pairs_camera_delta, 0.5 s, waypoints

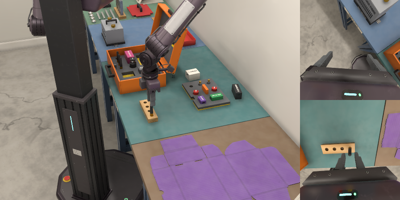R 5 3 1615, 3 82 57, 31 53 -79, 28. L -448 -390 2090, 17 60 78, 91 21 -36, 110. Base. Camera 1817, -3 -82 -57

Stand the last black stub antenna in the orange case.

R: position x=+2 y=+38 z=+27 | L: position x=+0 y=+0 z=+0 | base forward=+0 left=+0 turn_left=+0.0
